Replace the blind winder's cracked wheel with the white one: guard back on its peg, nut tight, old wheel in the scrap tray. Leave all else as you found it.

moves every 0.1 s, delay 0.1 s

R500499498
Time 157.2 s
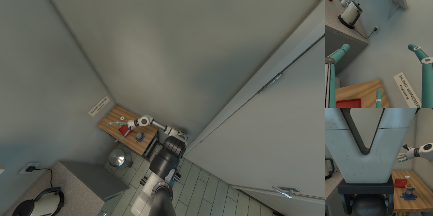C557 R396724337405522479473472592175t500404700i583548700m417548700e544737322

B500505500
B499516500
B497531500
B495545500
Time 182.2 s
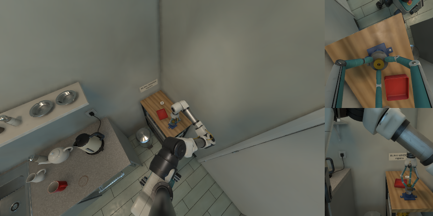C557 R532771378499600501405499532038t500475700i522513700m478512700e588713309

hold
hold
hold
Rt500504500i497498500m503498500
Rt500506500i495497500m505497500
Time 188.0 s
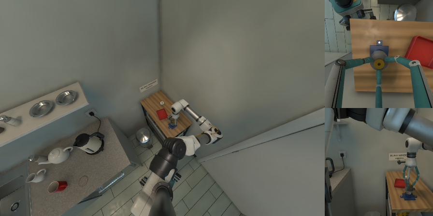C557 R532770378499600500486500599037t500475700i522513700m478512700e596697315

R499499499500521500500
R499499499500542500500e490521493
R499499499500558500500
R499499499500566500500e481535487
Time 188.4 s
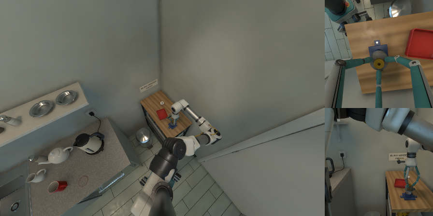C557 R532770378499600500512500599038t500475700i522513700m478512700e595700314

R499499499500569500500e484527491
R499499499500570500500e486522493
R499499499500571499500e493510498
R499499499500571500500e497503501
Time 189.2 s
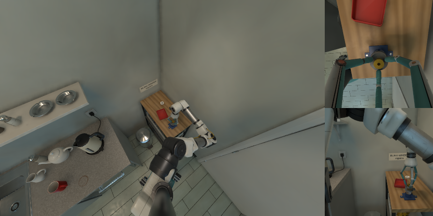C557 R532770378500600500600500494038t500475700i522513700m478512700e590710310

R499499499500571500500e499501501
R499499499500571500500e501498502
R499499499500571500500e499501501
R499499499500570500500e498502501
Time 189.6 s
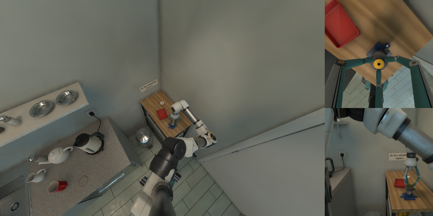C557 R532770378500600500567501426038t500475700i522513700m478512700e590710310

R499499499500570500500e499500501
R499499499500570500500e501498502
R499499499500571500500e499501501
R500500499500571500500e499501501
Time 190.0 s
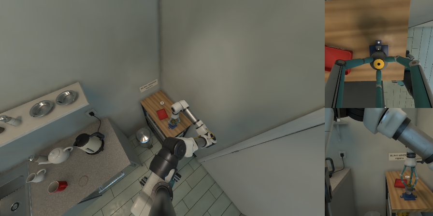C557 R532770378500600500498500400038t500475700i522513700m478512700e590710310

R499499499500571500500e500500501
R499499499500567500500e498501501
R499499499500549500500
R499499499500529500500
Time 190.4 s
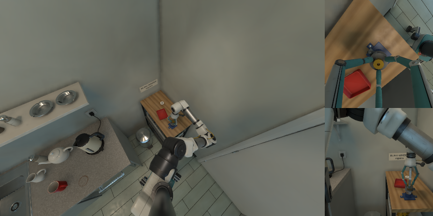C557 R532771378500600501430500428038t500475700i522513700m478512700e590710310

hold
hold
hold
hold
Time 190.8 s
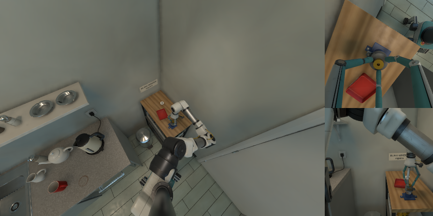C557 R532771378500600501419500441038t500475700i522513700m478512700e589712309

Rt500503500i497498500m503499500
Rt500505500i495497500m505498500
Rt500505500i495497500m505497500
Rt500505500i495497500m505497500
Rt500501500i495497500m505497500
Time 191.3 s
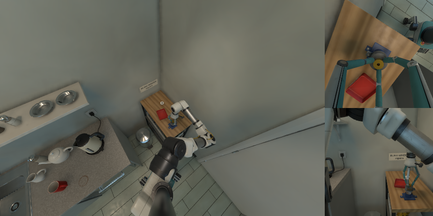C557 R532771378500600500419500441028t500479700i517510700m482510700e589712309

Ri494497500m501500500
Rt500505499i494497498m506497498
Rt500510497i490494496m511494496
R500499500500496500500i490494495m511493496
R499499500500479500500
R499498499500459500500
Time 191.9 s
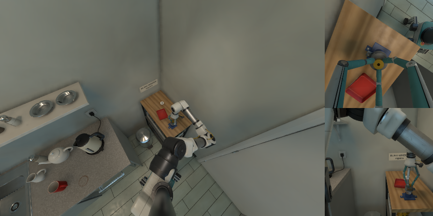C557 R532771378500600500420500440024t500481699i515509700m484510700e589712309

R499498499500443500500
R499498499500435500500
R499498500500432500500
R499498499500431500500e509480510
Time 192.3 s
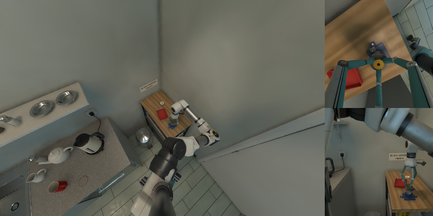C557 R532771378500600500467500405024t500481699i515509700m483509700e593703313

R499498499500430500500e505489506
R499498499500430500500e501498501
R499498499500430500500e499501501
R499498499501431500500e500499501
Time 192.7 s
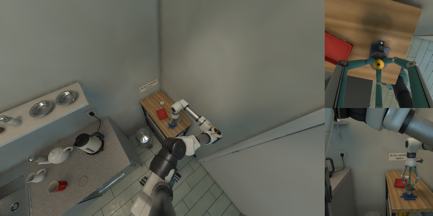C557 R532770378500600500541500409024t500481699i515510700m483509700e596698315

R499498499501431500500e498503500
R499498499500430500500i491492496m511495496e500500501
R499498499500430500500e498502501
R499498499500430499500e499502501
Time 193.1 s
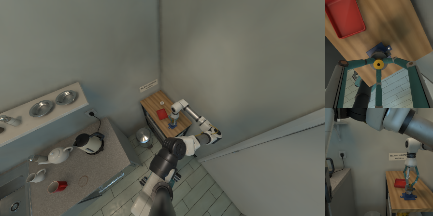C557 R532770378500600500592500462024t500481699i516509700m484510700e596698314

R499498499500430500500e500499502
R499498499500430500500e500498502
R499497499500431500500e501495503
R499498499501431500500e499500501
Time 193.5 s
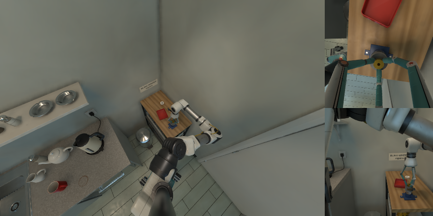C557 R532770378500600500593500536024t500481699i516509700m484510700e596698315

R500498499501431500500e500499501
R500498499500434500500e499503500
R500498499500451500500t500509497i488493496m511492496
Rt500510497i486493495m512491495
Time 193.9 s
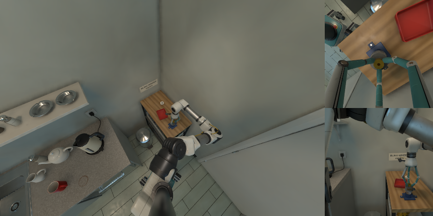C557 R532770378500600500545500589024t500481699i517508700m485510699e596697315

Rt500511497i484492495m513490495
Rt500507498i489494497m509492497
hold
Ri489494496
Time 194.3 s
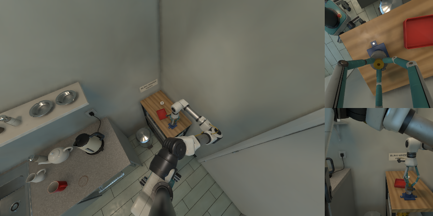C557 R532770378499600500530500595024t500481699i516509700m484510699e596697315

R499497499t500508498
R499489499e499500502
R497480499501500499500e499499503
R487473497506505499500
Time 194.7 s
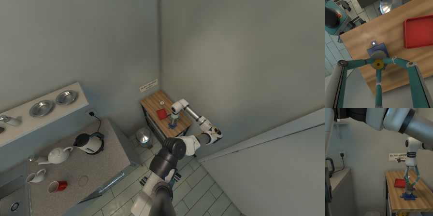C557 R532769378499600500530500595024t500481699i515509699m483509700e596697315

R474471495511511500500
R461478493518522502500t500509497i489493496m512493495
R452487491523532506500t500510497i488492496m514492495e485531489
R445503492520544511500t500511497i487491495m515491494e472548487
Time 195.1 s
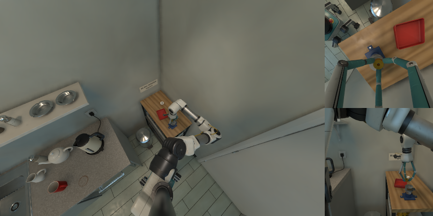C557 R524761378500599513543488589024t500481699i515509699m484509700e595699315

R441517493512553515500i486491495e464553493
R448532497498556515500e460542511
R460543501486554512500e467521530
R475551504479545507500e472508538
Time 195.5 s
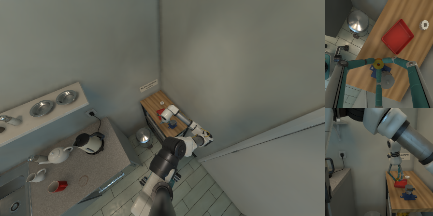C557 R507767377498597524585489552024t500481699i515508699m484509699e586714314

R486554505477535502500
R494552503483522500500
R497547500
R499537498
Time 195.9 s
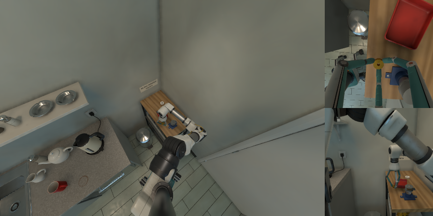C557 R503784377500600502598500518024t500481699i515508699m484509699e577717324

R500527497
R500516498
hold
R500502499500500500500
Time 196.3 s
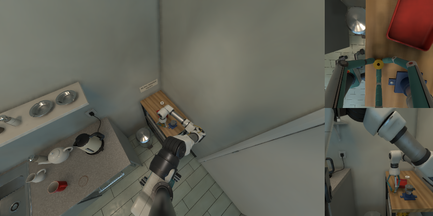C557 R503793377500600501599500516024t500481699i515508699m484509699e575719323

hold
hold
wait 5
Rt500506499i493496498m507495498
Rt500501500i500500501m500500501
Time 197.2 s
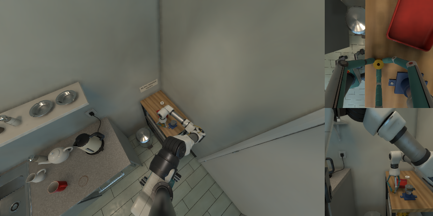C557 R503794377500600500599500516024t500481699i515508699m484509699e575719323

Rt500499500i501500500m499501500
Rt500498500i501501500m499501500
Rt500498500i502501499m499501499
Rt500497499m498501499
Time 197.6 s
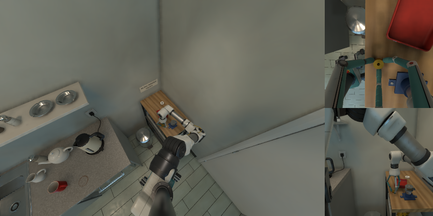C557 R503794377500600500599500516028t500479700i517510700m482511700e575719323

Rt500492500i508505500m493504500
Rt500487500i512507500m488506500
Rt500484500i515509500m485508500
Rt500490500
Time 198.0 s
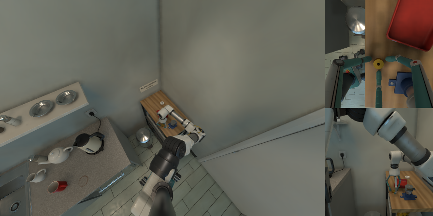C557 R503793377500600500599500516050t500468699i527515700m473515700e575719323

hold
hold
R501494499e499501498
R501486499
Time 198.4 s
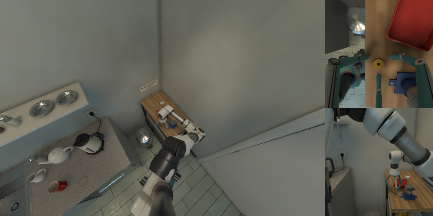C557 R503793377500600500599500516067t500460699i535520700m465520699e575719323

R500474498
R500463498501501500500
R501455498505505501500e509492501
R503449496512512503500e515493489
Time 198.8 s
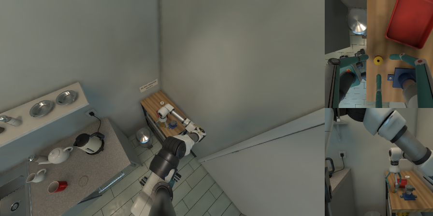C557 R503786377500600501599500516067t500460699i535520700m465520699e576718323

R508447495518523505500e524490478
R514447493522534508500e525495463
R525451495519544509500e525494460
R539458497512551510500e524490464
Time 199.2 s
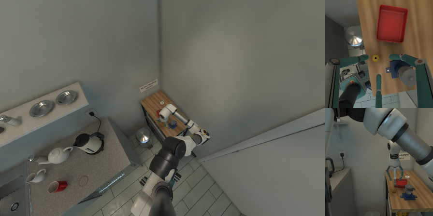C557 R505770377497598520599505491067t500460699i535520700m465520699e582716318

R549469501500554508500e522484480
R553483505488551507500e520477499
R551497507480544505500e518472511
R547511508478535504500e513477512
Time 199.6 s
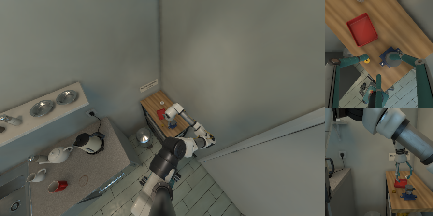C557 R521761378500598521578513439067t500460699i535520700m465520699e589712310

R537523506481524503500
R523532503488514501500
R511534500
R503531499
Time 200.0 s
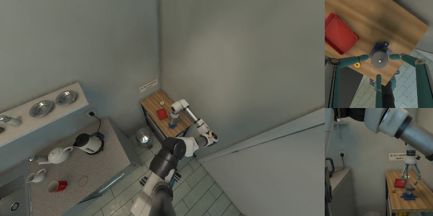C557 R531768378500600501559501419067t500460699i535520700m465520699e591707311

R500523499
R499513499
hold
hold
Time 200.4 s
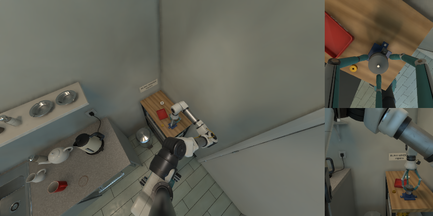C557 R532775378500600500558500419067t500460699i535520700m465520699e591708310

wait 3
Rt500503500i497499500m502499500
Rt500505500i496498500m504498500
Rt500505500i496497500
Rt500505500i496497500m504498500
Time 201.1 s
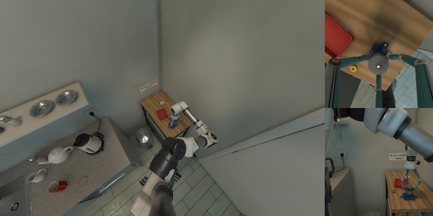C557 R532776378500600500558500419062t500463699i533519700m467519699e591709310

Rt500505500i496497500m504498500
Rt500505500i495498500m504498500
Rt500499500i495498500m504498500
Rt500503499i496498499
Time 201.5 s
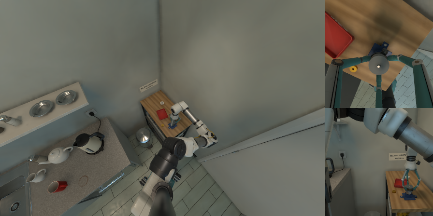C557 R532776378500600500558500419053t500468700i528516700m471517700e591709310

Rt500507498i492495498m508495498
Rt500513497i487492496m513492496
R499498499i486492496m515492496
R499489499
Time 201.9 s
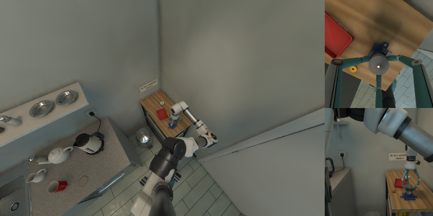C557 R532776378500600500558500419051t500469699i527515699m472516699e591709310

R499479499
R500465499
R500457502501500500500m513491496
R502460516507500499500e502492510
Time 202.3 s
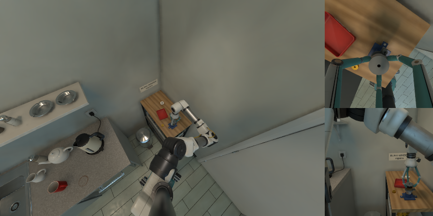C557 R532769378500600501558500419050t500469699i527515699m472517699e592707311

R504471532514500498500
R505483544522500497500
R506493549525500496500
R507507553521500497500
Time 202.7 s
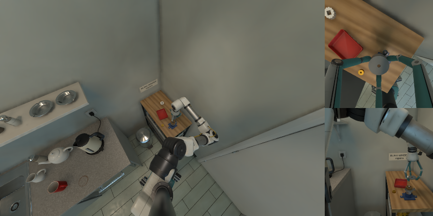C557 R534760389502599516558512420050t500469699i527515699m472516699e592705313

R507520555
R506533550498500500500
R504542541486500502500
R503548529478500503500
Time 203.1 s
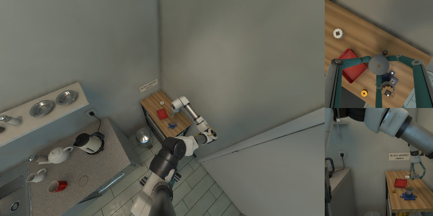C557 R536767406504597526559519421050t500469699i527515699m472516699e591706317

R502549519476500504500e470502545
R502547510482500503500e473507532
R501543504
R500536500
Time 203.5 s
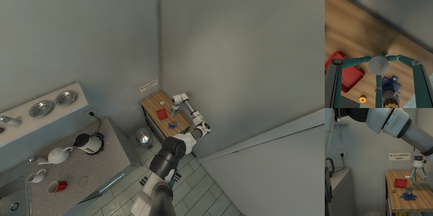C557 R537783411500600502558502419050t500469699i527515699m472516699e582706329

R500527498499500500500
R499516498
hold
hold
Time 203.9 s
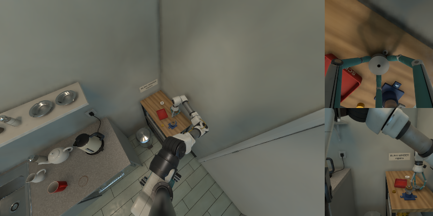C557 R537792411500600500558500419050t500469699i527515699m472516699e579709331

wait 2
Rt500508499i490494498m511494498
Rt500503499i497498499m504498499
Rt500499500i501500500m499500500
Rt500499500i501501500m499500500
Rt500498500i501501500m498501500
